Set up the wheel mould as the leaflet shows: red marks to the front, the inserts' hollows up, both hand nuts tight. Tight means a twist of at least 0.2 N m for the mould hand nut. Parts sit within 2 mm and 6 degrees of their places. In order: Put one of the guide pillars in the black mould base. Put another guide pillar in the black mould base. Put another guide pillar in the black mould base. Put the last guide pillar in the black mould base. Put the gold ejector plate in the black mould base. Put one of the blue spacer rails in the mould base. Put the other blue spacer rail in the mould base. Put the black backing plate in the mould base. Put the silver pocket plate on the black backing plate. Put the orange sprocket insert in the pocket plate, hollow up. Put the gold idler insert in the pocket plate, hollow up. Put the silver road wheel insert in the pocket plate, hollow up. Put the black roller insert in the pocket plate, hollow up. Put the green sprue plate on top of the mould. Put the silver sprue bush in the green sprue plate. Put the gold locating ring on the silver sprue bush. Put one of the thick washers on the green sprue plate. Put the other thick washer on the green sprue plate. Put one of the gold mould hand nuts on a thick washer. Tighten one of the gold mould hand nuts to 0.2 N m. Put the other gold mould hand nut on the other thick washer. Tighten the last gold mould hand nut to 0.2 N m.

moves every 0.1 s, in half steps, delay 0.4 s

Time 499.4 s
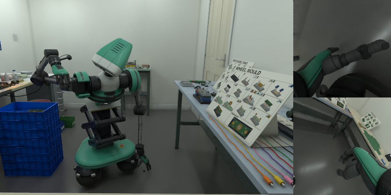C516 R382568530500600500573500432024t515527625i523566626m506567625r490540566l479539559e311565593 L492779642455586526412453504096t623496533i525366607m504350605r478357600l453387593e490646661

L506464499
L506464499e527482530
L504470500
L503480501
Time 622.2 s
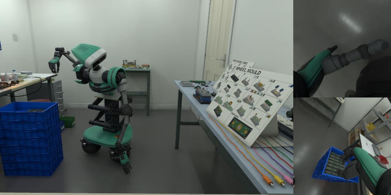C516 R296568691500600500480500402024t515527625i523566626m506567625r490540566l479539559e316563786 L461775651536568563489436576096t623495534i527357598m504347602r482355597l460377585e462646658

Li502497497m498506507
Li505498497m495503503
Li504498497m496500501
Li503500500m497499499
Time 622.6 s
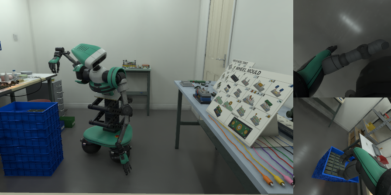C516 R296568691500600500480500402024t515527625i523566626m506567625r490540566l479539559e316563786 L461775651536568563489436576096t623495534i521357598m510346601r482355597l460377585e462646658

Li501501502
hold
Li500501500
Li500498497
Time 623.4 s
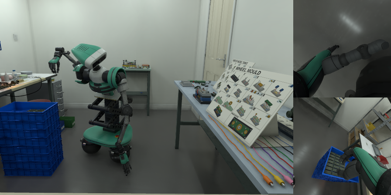C516 R296568691500600500480500402024t515527625i523566626m506567625r490540566l479539559e316563786 L461775651536568563489436576096t623495534i526357598m504349605r482355597l460377585e462646658

Li500500499
Li500501502
Li499502503
hold
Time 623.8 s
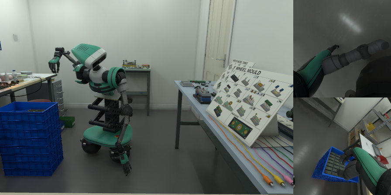C516 R296568691500600500480500402024t515527625i523566626m506567625r490540566l479539559e316563786 L461775651536568563489436576096t623495534i527355595m504349605r482355597l460377585e462646658

Li499500500
Li500499498
hold
Li501500500
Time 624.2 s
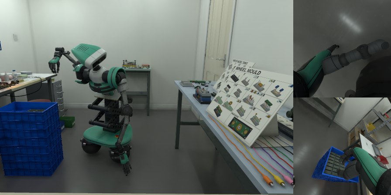C516 R296568691500600500480500402024t515527625i523566626m506567625r490540566l479539559e316563786 L461775651536568563489436576096t623495534i527356596m504349605r482355597l460377585e462646658

Li500501501
hold
Li500501501
hold
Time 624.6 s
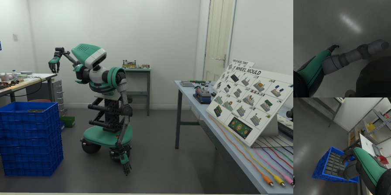C516 R296568691500600500480500402024t515527625i523566626m506567625r490540566l479539559e316563786 L461775651536568563489436576096t623495534i527355595m504349605r482355597l460377585e462646658

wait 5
L500492500
L500484500
L502476499
L501470502
L500472500
L500480500
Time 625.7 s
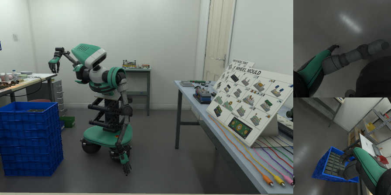C516 R296568691500600500480500402024t515527625i523566626m506567625r490540566l479539559e316563786 L461774651536568563489436576096t623495534i527356597m504349605r482355597l460377585e465645658

L500490500
hold
hold
hold
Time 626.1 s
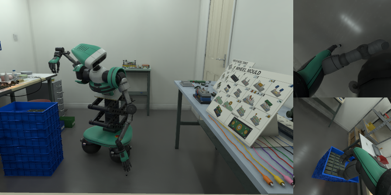C516 R296568691500600500480500402024t515527625i523566626m506567625r490540566l479539559e316563786 L461768651536569563489436576096t623495534i527356597m504349605r482355597l460377585e473642659

Lt494469530i506507507m501509509r496508509l493508507
Lt471439549i505513512m501517515r497515514l494512511
Lt446422547i504514513m501520515r498516514l496513511
Li499519513m501507505r501517512l502515510
Li499507505m500509505r501508505l501504503
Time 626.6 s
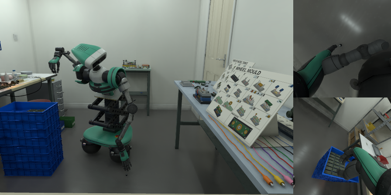C516 R296568691500600500480500402024t515527625i523566626m506567625r490540566l479539559e316563786 L461768651536568563489436576096t623495534i527357597m504349605r482356598l460377585e473642659

Li499509505r501508504l502507504
Lt496497500i500502501m500503502r500501500l500501501
Lt497497500i500504502m500505502r500504502l501504502
Lt495496499i499505502m500506503r501506503l501503501
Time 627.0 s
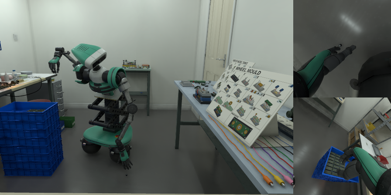C516 R296568691500600500480500402024t515527625i523566626m506567625r490540566l479539559e316563786 L461768651536568563489436576031t575417587i531376613m506367619r480375615l456395599e473642659

Lt501500500i500501501m500501500r500502501l500502501
Lt502501500
hold
hold
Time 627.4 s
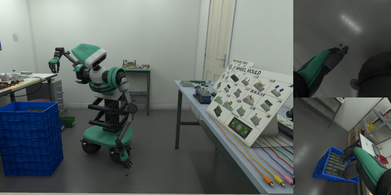C516 R296568691500600500480500402024t515527625i523566626m506567625r490540566l479539559e316563786 L461768651536568563489436576019t568412586i531381616m505374623r480380617l457398601e473642659

Lr500499500
hold
hold
hold
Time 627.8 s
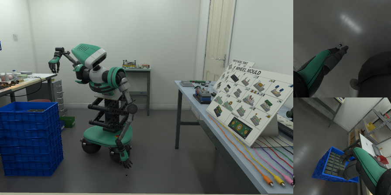C516 R296568691500600500480500402024t515527625i523566626m506567625r490540566l479539559e316563786 L461768651536568563489436576020t569412586i531381616m505373622r480381618l456399602e473642659

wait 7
Lt526519493r504487492l507497500
Lt528523492r503486491l506487493
Lt526521490r502486491
Lt519518486r500488489l500491494
Lt515516489r499490490l499494495
Lt514518487r499492492l499496496
Lt512519486r499495495l499496496
Lt511518481r500498498l499496496
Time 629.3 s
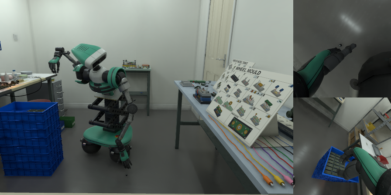C516 R296568691500600500480500402024t515527625i523566626m506567625r490540566l479539559e316563786 L461768651536568563489436576041t597434578i531381616m505373622r483365608l462387596e473642659

Lt509519483r500499498
Lt506521485r500496495l499496496
Lt504524487l499497496
Lt501525487l499497496
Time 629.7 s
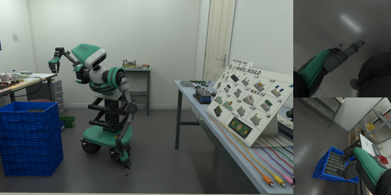C516 R296568691500600500480500402024t515527625i523566626m506567625r490540566l479539559e316563786 L461768651536568563489436576063t615455561i531381616m505373622r482355598l461383592e473642659

Lt500520490m499501499r500500499l499497496
hold
Lt500505497m499501499r500502502l500497496
Lm499502500r500502502l500497496
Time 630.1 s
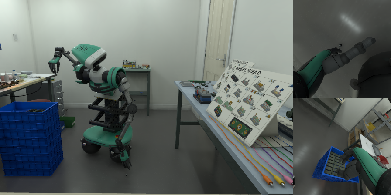C516 R296568691500600500480500402024t515527625i523566626m506567625r490540566l479539559e316563786 L461768651536568563489436576089t623481542i531381616m505373622r482353595l460379588e473642659

hold
hold
hold
hold
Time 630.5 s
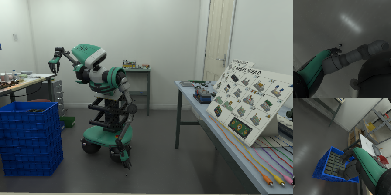C516 R296568691500600500480500402024t515527625i523566626m506567625r490540566l479539559e316563786 L461768651536568563489436576096t623493535i531381616m504375622r482354596l460377586e473642659

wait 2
Lm500513504
hold
Lm500512503
Lm500507501
Lm500506500
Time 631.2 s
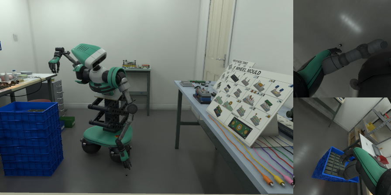C516 R296568691500600500480500402024t515527625i523566626m506567625r490540566l479539559e316563786 L461768651536568563489436576096t623493535i531381616m504377622r482356597l460376584e473642659

hold
hold
hold
hold
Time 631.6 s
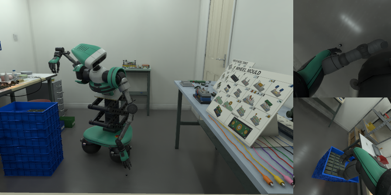C516 R296568691500600500480500402024t515527625i523566626m506567625r490540566l479539559e316563786 L461768651536568563489436576092t623494534i531381616m504392626r482356597l460376584e473642659

Lm500485496
hold
Lm500485495
Lm500487495
Lm500490496
Lm500492497
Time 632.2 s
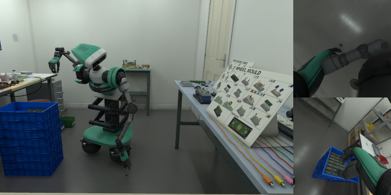C516 R296568691500600500480500402024t515527625i523566626m506567625r490540566l479539559e316563786 L461768651536568563489436576095t623494534i531381616m504387624r482356597l460376584e473642659

Lm500494498
Lm500495498
Lm500495498
Lm500496498
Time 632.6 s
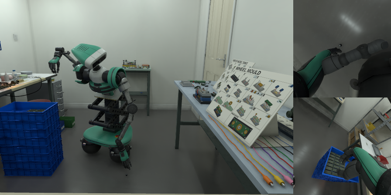C516 R296568691500600500480500402024t515527625i523566626m506567625r490540566l479539559e316563786 L461768651536568563489436576096t623494534i531381616m504371618r482356597l460376583e473642659

hold
hold
L502502499497500500500
L502508496494500502500
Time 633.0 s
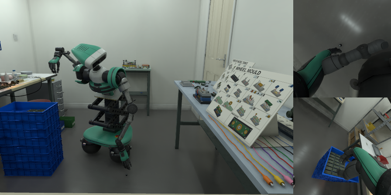C516 R296568691500600500480500402024t515527625i523566626m506567625r490540566l479539559e316563786 L461768651536568563489436576096t623495534i531381616m504364615r482356597l460375583e473642659

L502514496488500504500
L504518495485502506500
L504520495483502507500
L504522492480502507500
L504522492480502507500
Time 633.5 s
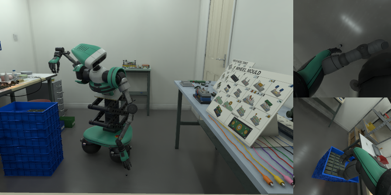C516 R296568691500600500480500402024t515527625i523566626m506567625r490540566l479539559e316563786 L461769650536571561490438578096t623495534i531381616m504363615r482356597l460375583e473643659

L504520495483502507500
L502514496487502507500
L502510499492502506500
hold
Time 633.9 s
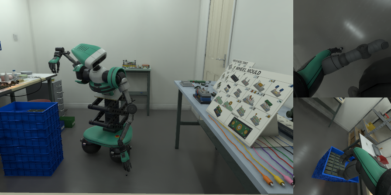C516 R296568691500600500480500402024t515527625i523566626m506567625r490540566l479539559e316563786 L462774648532580551494448585096t623495534i531381616m504363615r482356597l460375583e471644662

hold
hold
hold
hold
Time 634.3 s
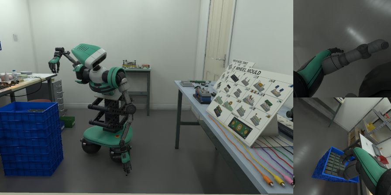C516 R296568691500600500480500402024t515527625i523566626m506567625r490540566l479539559e316563786 L462777648529585544498454589096t623495534i531381616m504363615r482356597l460375583e470644663

hold
hold
Lm501494496
hold
Lm500495497
Lm500498499
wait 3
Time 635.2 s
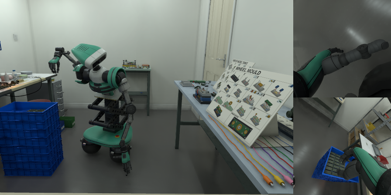C516 R296568691500600500480500402024t515527625i523566626m506567625r490540566l479539559e316563786 L462777648529585544498455589096t623495534i531381616m504357611r482356597l460375583e470644663

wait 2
L499504498503498500500
L500508497506498501500
L499512498
L499514498
L500516500
L500516500
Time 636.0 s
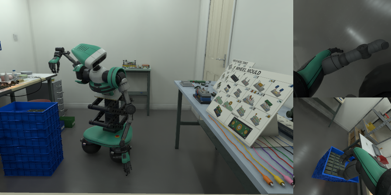C516 R296568691500600500480500402024t515527625i523566626m506567625r490540566l479539559e316563786 L462778647528584546497453588096t623495534i531381616m504356611r482356597l460375583e468645662

L500516500
L500512500
L500508500
L500506500
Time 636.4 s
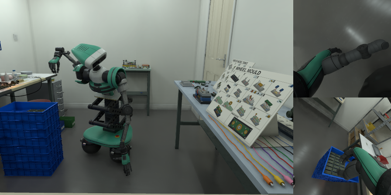C516 R296568691500600500480500402024t515527625i523566626m506567625r490540566l479539559e316563786 L462782647528584547497452588096t623495534i531381616m504356611r482356597l460375583e460647661

hold
hold
hold
hold
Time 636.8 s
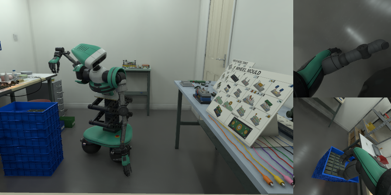C516 R296568691500600500480500402024t515527625i523566626m506567625r490540566l479539559e316563786 L462784647528584546497452588096t623495534i531381616m504356611r482356597l460375583e450648660

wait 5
Lm500508505
hold
Lm500507505
Lm500503502
hold
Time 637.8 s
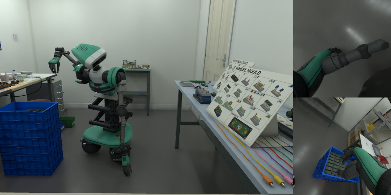C516 R296568691500600500480500402024t515527625i523566626m506567625r490540566l479539559e316563786 L462784647528584546497452588096t623495534i531381616m504358612r482356597l460375583e449648659

hold
hold
hold
hold
Lm500506503
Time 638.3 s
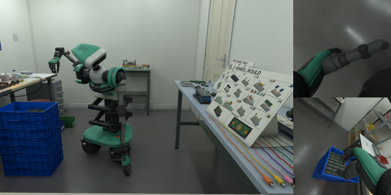C516 R296568691500600500480500402024t515527625i523566626m506567625r490540566l479539559e316563786 L462784647528584546497452588096t623495533i531381616m504365617r482356597l460375583e449648659

hold
hold
Lm500502501
hold
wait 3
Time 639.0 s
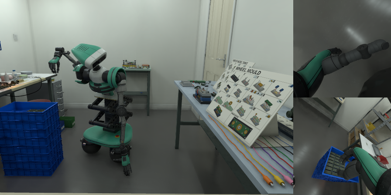C516 R296568691500600500480500402024t515527625i523566626m506567625r490540566l479539559e316563786 L462784647528584546497452588096t623495533i531381616m504371620r482356597l460375583e449648659

hold
Lt497499519
Lt497489524
Lt495489523
Lt493492520
Lt491495518
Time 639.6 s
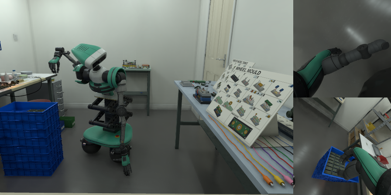C516 R296568691500600500480500402024t515527625i523566626m506567625r490540566l479539559e316563786 L462784647528584546497452588096t623496534i531381616m504371620r482356597l460375583e449648659

Lt490500517
Lt490503516
Lt490505514
Lt491505512
